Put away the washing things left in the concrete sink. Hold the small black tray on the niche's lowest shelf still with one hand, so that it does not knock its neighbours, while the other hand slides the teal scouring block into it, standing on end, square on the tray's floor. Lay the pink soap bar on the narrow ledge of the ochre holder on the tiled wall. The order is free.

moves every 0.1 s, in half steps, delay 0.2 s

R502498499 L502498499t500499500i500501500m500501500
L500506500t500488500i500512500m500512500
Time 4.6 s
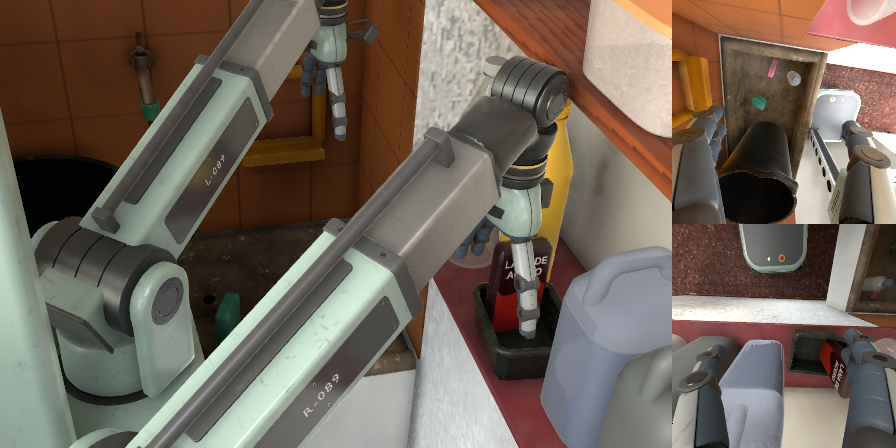C535 R550654439501600500469500595126t500425646i512574647m488574647e534604423 L499654546500600500531500405126t500575645i512426647m488426647e488604526

L500518503500502497500i500512500m500512500
L500544510501504494500t500489500i500511500m500511500
L499570516503508493500t500493499i500511499m500511499
L499598523501510492500t500494500i500511500m500511500
L497618527502512489500t500494500i500511500m500511500
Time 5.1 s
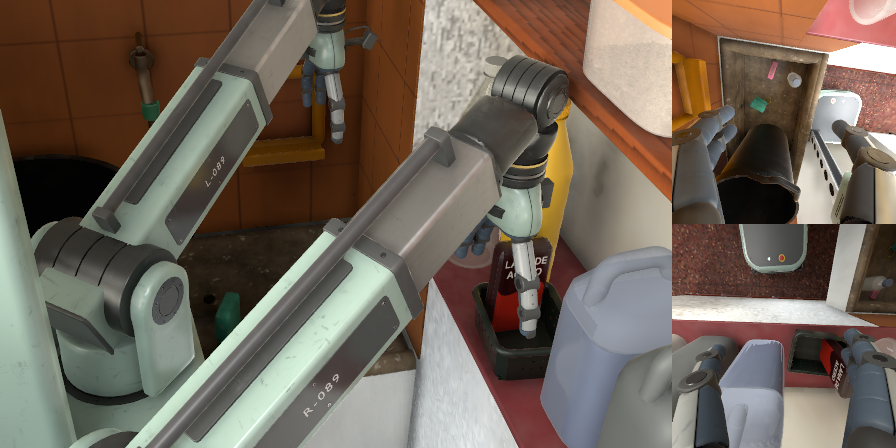C535 R550654439501600500469500595126t500425646i512574647m488574647e534604423 L499659547502600500530499404106t500562646i512439647m488439647e487606526

L497628530502512489500t500494500i500512500m500512500
L498632531503512488500t500493500i500512500m500512500
L498632531503514488500t500492500i500512500m500512500
L498634531502514486500t500491500i500512500m500512500
L497634530502514486500t500491500i500505500m500505500
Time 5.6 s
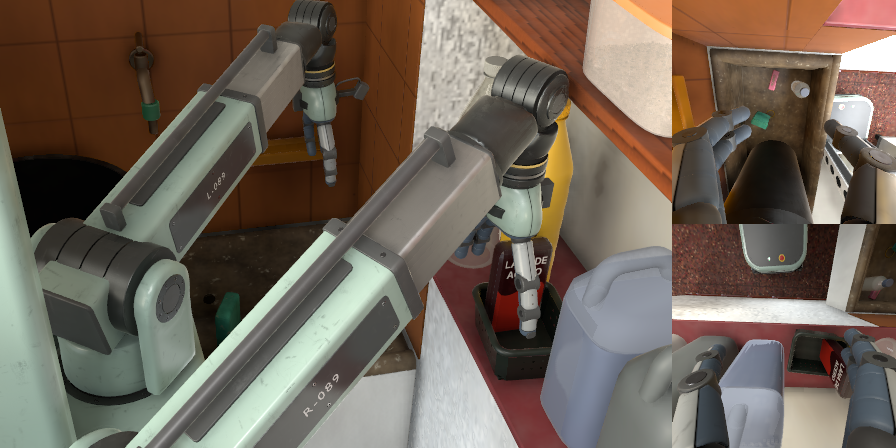C535 R550654439501600500469500595126t500425646i512574647m488574647e534604423 L498685553510600501521498402079t500553646i512457647m488457647e483627530

L497634530502512486500t500491500i500505500m500505500
L497634530503512488500t500491500
L497634530503512488500t500499500i500501500m500501500
L498634528503514488500t500494499i500507499m500507499
L499634526502514486500t500495500i500501500m500501500
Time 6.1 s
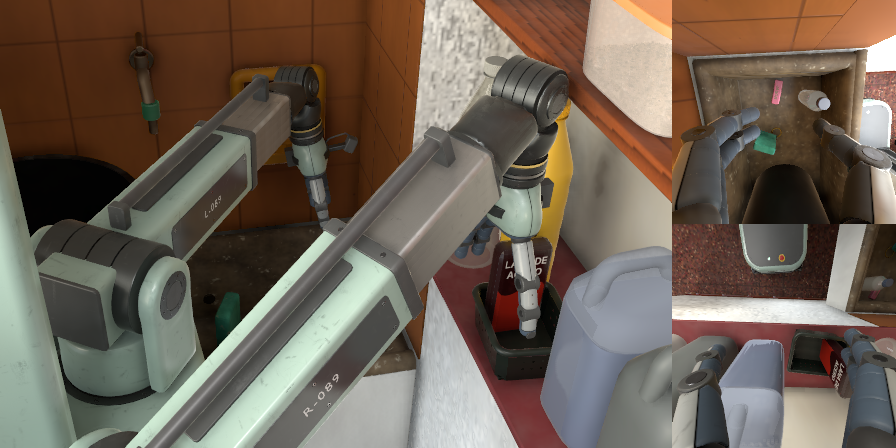C535 R550654439501600500469500595126t500425646i512574647m488574647e534604423 L498714560519598500511498401057t500540646i512466647m488466647e478651536

L501634522502512486500
L503636515503512488500t500495500i500502500m500502500
L504630509503512488500t500499500i500499500m500499500
L506620501502512489500
L507596495501508492500
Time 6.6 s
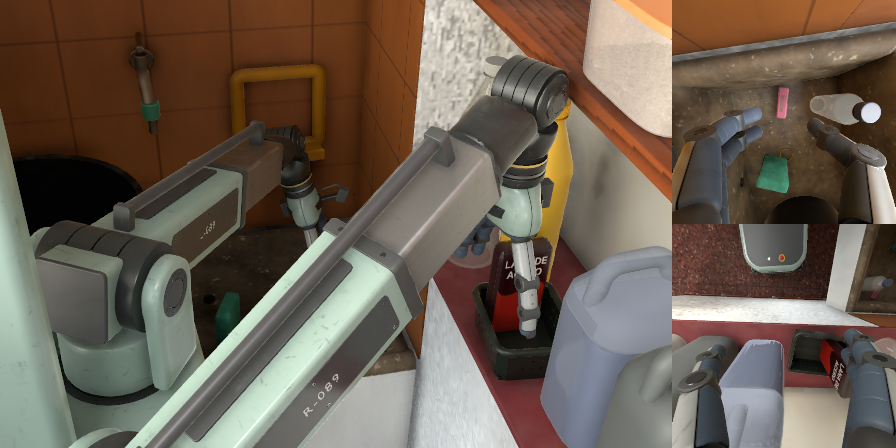C535 R550654439501600500469500595126t500425646i512574647m488574647e534604423 L498744565529596499501499400049t500534646i512468647m488468647e474677542

L507570493501506494500
L503540493
L501518494
L500504497502500499500
hold
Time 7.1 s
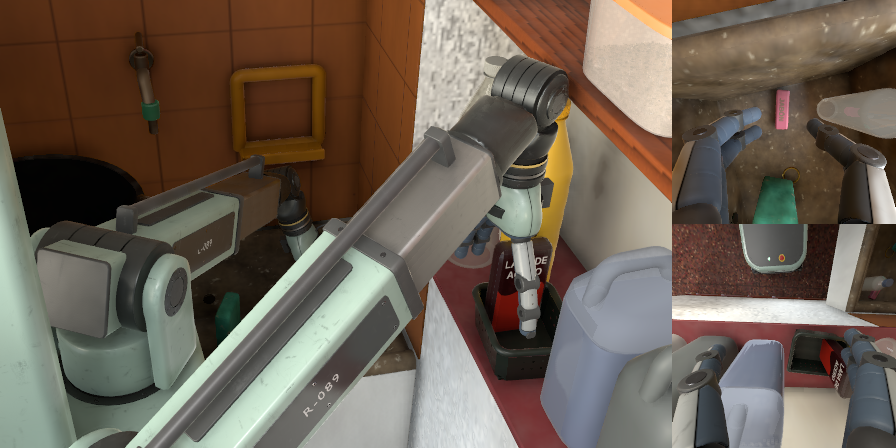C535 R550654439501600500469500595126t500425646i512574647m488574647e534604423 L499761565534594498496500400050t500534646i512467646m488467646e472694543

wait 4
L502496499
hold
hold
hold
R499500498
R499508498e500510500 L499506498e500508500
R499522498e500524500 L499520498e500522500
R502538499e500540500 L502538499e500540500
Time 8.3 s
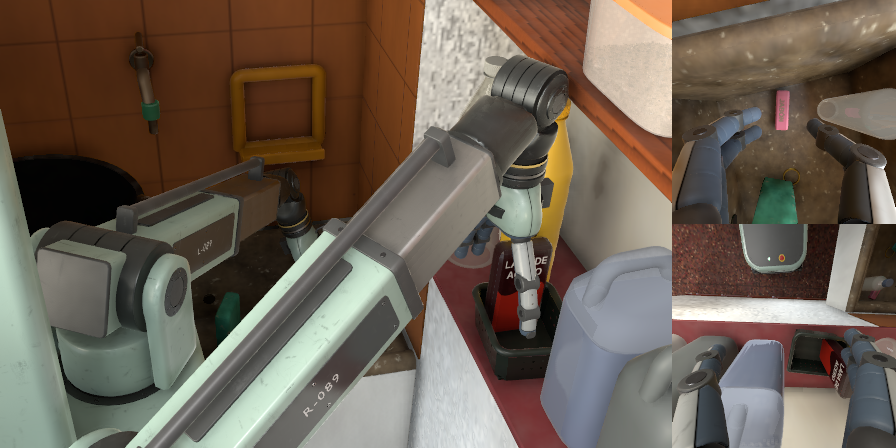C535 R550654439501600500469500595126t500425646i512574647m488574647e534604423 L499761565534594499496500400050t500534646i512467646m488467646e472695543

R502554499e500554500 L502552499e501554502
R502566499e500564500 L502564499e501566502
R502566499e500566500 L500564500e500566503
R500562497e500562500 L500562500e500562503
R500552497e500552500 L500552500e500554503
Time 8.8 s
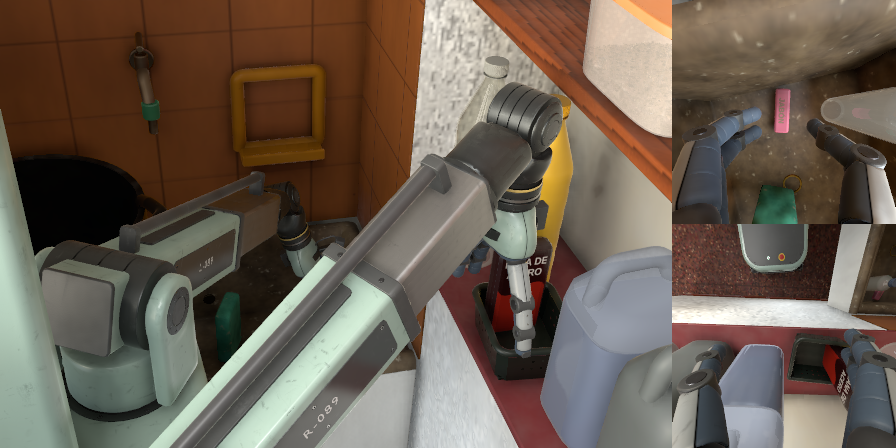C535 R550663440501600500469500595126t500425646i512574647m488574647e534613423 L499770565534594499496500400050t500534646i512467646m488467646e472703543

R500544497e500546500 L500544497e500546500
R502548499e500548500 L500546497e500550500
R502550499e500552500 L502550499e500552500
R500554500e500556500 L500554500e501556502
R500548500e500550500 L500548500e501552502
